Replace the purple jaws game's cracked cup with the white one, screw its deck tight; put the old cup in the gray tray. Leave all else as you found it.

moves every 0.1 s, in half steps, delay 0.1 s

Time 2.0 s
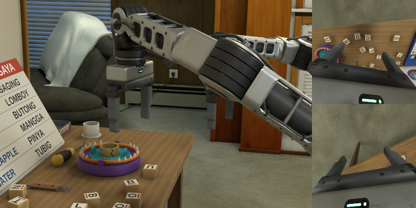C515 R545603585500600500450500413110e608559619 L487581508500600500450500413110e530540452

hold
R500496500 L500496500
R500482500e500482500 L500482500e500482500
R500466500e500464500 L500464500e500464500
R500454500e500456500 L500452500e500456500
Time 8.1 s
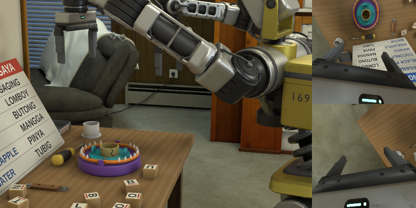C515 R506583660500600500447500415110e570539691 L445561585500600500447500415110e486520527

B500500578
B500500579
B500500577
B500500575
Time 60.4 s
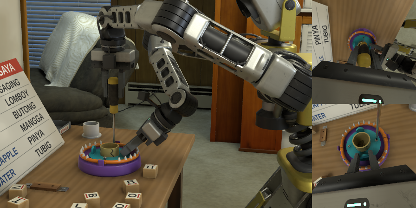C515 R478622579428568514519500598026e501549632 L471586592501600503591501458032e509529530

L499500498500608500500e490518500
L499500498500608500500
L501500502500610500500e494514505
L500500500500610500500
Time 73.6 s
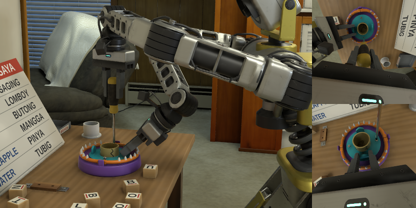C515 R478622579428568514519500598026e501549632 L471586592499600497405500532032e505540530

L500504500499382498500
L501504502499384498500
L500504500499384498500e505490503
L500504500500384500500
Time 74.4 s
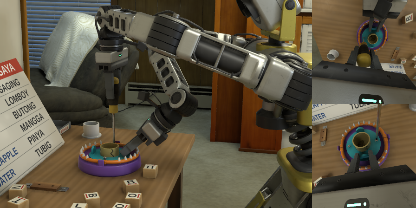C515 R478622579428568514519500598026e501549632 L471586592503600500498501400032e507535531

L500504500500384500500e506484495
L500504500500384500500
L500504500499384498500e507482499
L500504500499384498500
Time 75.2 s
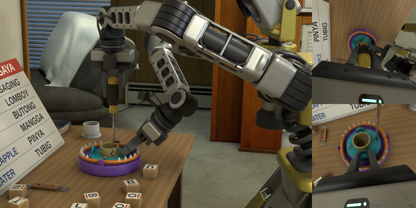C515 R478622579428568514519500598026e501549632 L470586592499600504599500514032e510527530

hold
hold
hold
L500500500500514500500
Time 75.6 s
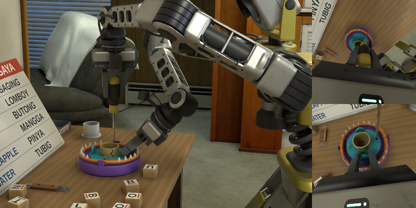C515 R478622579428568514519500598026e501549632 L470586592499600503597500525032e511527530

L500496500500532500500e501498502
L500496500500564500500
L500496500500594500500
L500498500500606500500e489520499
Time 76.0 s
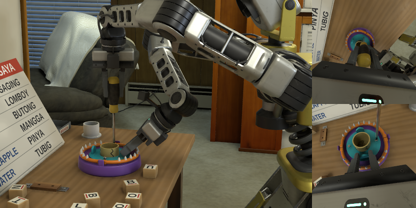C515 R478622579428568514519500598026e501549632 L471586592500600504599501488032e509529530

L500500500500608500500
L500500500500610500500e493516504
L499500498500610500500
L500500500500608500500
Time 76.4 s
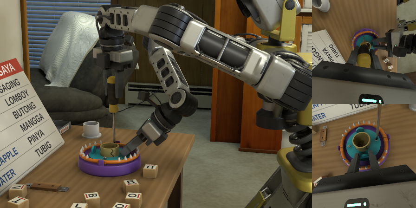C515 R478622579428568514519500598026e501549632 L471586592503600502550501413032e508533530

L500500500500608500500e495514507
L500500500500610500500
L500500500500610500500
L500500500500608500500e497508505
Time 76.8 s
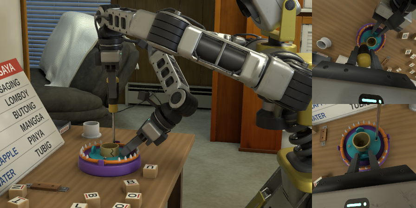C515 R478622579428568514519500598026e501549632 L471586592503600500479501402032e506536531

L500500500500608500500
L499500498500610500500
L499502498500610500500e498506501
L500500500500608500500
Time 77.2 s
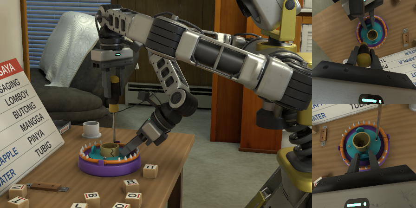C515 R478622579428568514519500598026e501549632 L471586592502600498414501449032e506538531

L500498500500608500500
L500500500500610500500e496506498
L498502501500610500500
L498500501500608500500
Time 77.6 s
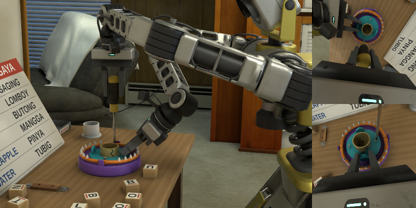C515 R478622579428568514519500598026e501549632 L471586592499600497408500540032e505540531

L499500498500608500500e498504491
L500500500500608500500
L500500500500604500500
L500504500500576500500
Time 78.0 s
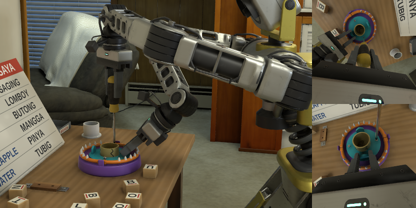C515 R478622579428568514519500598026e501549632 L471586592497600498457500590032e504542529

L500508500500536500500
L499506498500472500500e500496503
L499504498499414498500
L500504500499390498500e505488512
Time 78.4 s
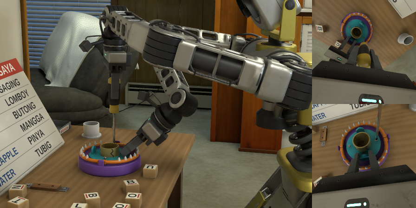C515 R478622579428568514519500598026e501549632 L470586592497600499461500592032e504542529

L500504500499386498500
L500504500499384498500
L502504499499384498500e504492507
L502504499500384500500
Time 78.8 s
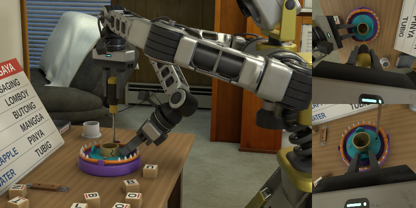C515 R478622579428568514519500598026e501549632 L470586592500600497402500520032e505539531

L500504500499384498500
L500504500499384498500e504492505
L501504502499384498500
L500504500500384500500
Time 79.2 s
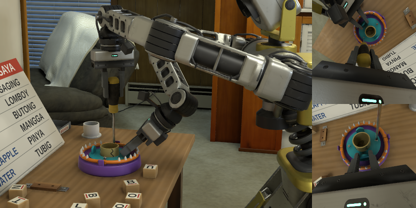C515 R478622579428568514519500598026e501549632 L471586592502600498422500437032e506538531

L500504500500384500500e502490499
L500504500500384500500
L500504500500386500500e503486495
L500504500500386500500
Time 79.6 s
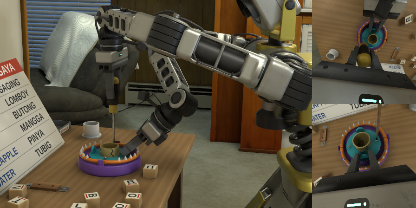C515 R478622579428568514519500598026e501549632 L471586592503600501498501400032e507535530

L500504500499384498500
L498504501499384498500e508482501
L500504500500384500500
L500504500500384500500
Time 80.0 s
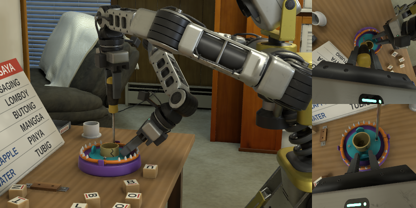C515 R478622579428568514519500598026e501549632 L471586592502600503576501435032e508532529

L500504500500386500500e510478502
L498504501499386498500
L500504500499394498500
L500504500500434500500
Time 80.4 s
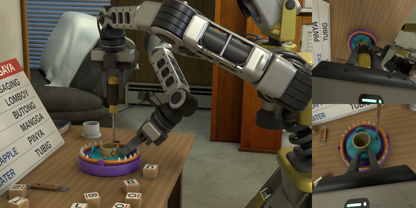C515 R478622579428568514519500598026e501549632 L470586592499600504599501514032e510528530

L500504500500476500500
hold
hold
L500500500499514498500
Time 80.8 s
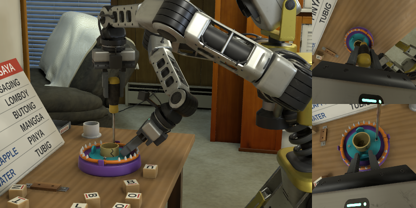C515 R478622579428568514519500598026e501549632 L470586592499600504597501525032e510527530

L500496500500534500500
L500496500500566500500e497506500
L500496500500594500500
L500498500500606500500
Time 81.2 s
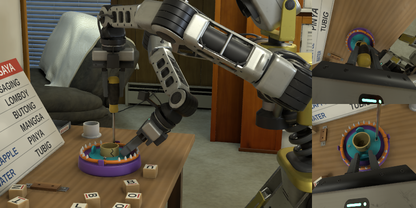C515 R478622579428568514519500598026e501549632 L471586592500600504599500488032e509529530

L500500500500608500500e490518500
L500500500500610500500
L500500500500610500500
L500500500500608500500e495514507
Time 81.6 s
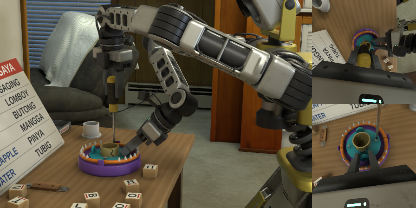C515 R478622579428568514519500598026e501549632 L471585592503600503558501419032e507534530

L500500500500608500500
L500500500500610500500
L500502500500610500500e497510505
L500500500500608500500
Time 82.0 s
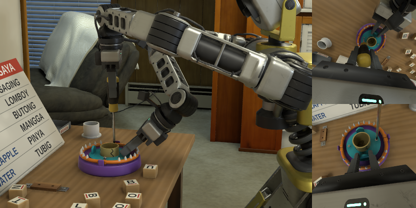C515 R478622579428568514519500598026e501549632 L471586592503600500469501405032e506536531

L499498498500608500500
L499500498500610500500e498506501
L500502500500610500500
L500500500500608500500
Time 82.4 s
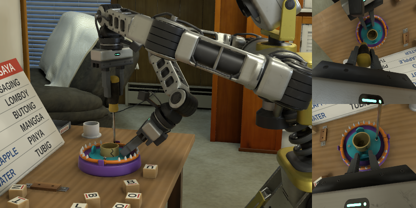C515 R478622579428568514519500598026e501549632 L471586592502600497409500459032e506538531

L500500500500608500500e499506498
L497500500500608500500
L497500500500610500500
L500500500500610500500e496504495
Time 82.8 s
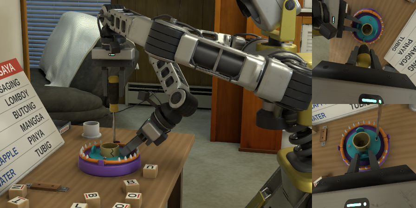C515 R478622579428568514519500598026e501549632 L470585592499600497404500530032e505540531

L500500500500608500500
L500500500500608500500
L500502500500604500500e496506493
L500504500500576500500
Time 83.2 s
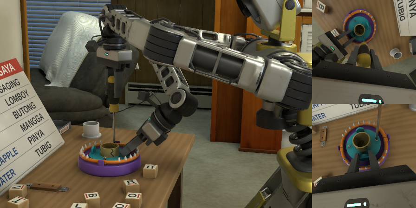C515 R478622579428568514519500598026e501549632 L470586592497600498457500590032e504542529

L500506500500538500500
L500506500499476498500
L500504500499420498500e504494507
L500504500499396498500
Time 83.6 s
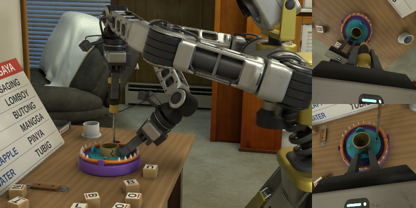C515 R478622579428568514519500598026e501549632 L470586592497600498455500589032e504541529

L500504500499392498500
L502504499499392498500e504492507
L502504499500392500500
L500504500500392500500
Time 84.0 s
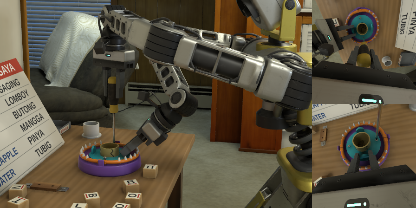C515 R478622579428568514519500598026e501549632 L471586592499600497404500529032e505540531

L500504500499392498500e504492507
L500504500499390498500
L500504500500390500500
L500504500500392500500e503492500
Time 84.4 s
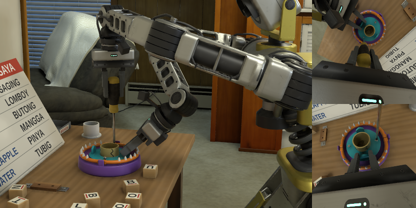C515 R478622579428568514519500598026e501549632 L471586592502600497413500450032e506539531

L500504500500392500500
L500504500499392498500
L500504500499392498500e503490497
L500504500500392500500
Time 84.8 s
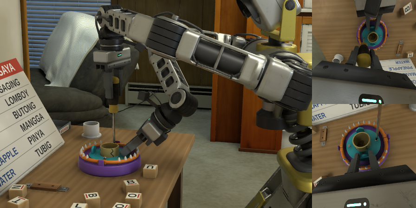C515 R478622579428568514519500598026e501549632 L471586592503600499467500406032e506537531

L500504500500392500500
L500504500499392498500e506486498
L498504501499392498500
L500504500500392500500
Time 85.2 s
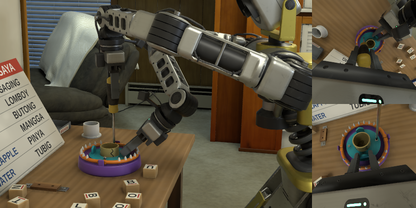C515 R478622579428568514519500598026e501549632 L471586592503600502546501411032e507534530

L500504500500392500500e507480496
L500504500500392500500
L500504500499400498500
L500504500499438498500
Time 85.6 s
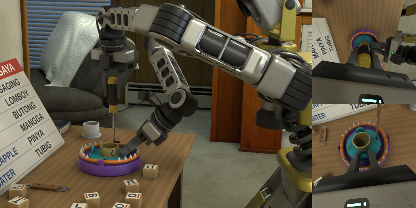C515 R478622579428568514519500598026e501549632 L471586592500600504596501472032e509530529

L500504500500478500500
L500504500500496500500
hold
L498500501499502498500
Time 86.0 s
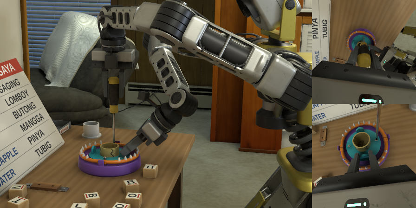C515 R478622579428568514519500598026e501549632 L471586592500600504600501490032e509529529

L500478500499516498500
R500504500500500497519 L501454494500536500500e508484501
L499450464498562501500e510480474
L498462429498584501500e503488441
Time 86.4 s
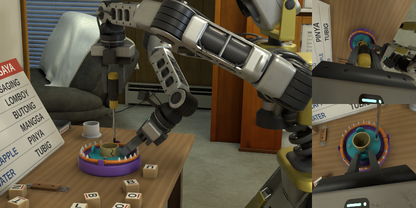C515 R478622579428568514519500598045e501549632 L471579589500600502593501463032e510527527

L498474406500592500500e501498416
R504496499 L497484396498592501500e503504409
R519482498 L496490394497592500500e508510413
R535464492502498499500e507472489 L496490394499590498500e511514419
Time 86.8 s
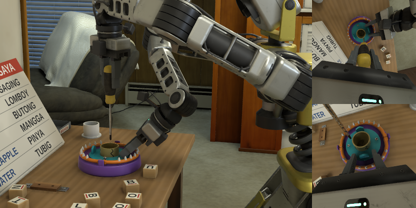C515 R479622579429569514519500598045e501548632 L470575570501600502555501416032e511527508

R544448490508490491500 L496488394499590498500e514516423
R539442494517478480500 L494488393499590498500e518516428
R508460501530460467500 L494490396499588498500e520516434
R477482504538444455540 L494490401499584498500e520516442
